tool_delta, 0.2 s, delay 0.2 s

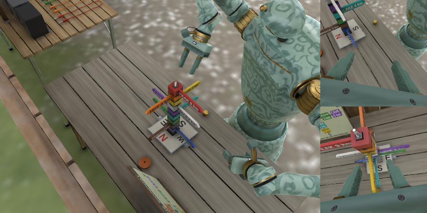R 101 787 757, -37 83 -42, -68 7 73, 50. L 266 881 421, -11 68 72, 98 18 -2, 76. Base. Camera 1871, -1 81 58, 100 1 0

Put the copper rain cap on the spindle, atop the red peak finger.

R415566534520474486500 L446466578541515483500 B500500500
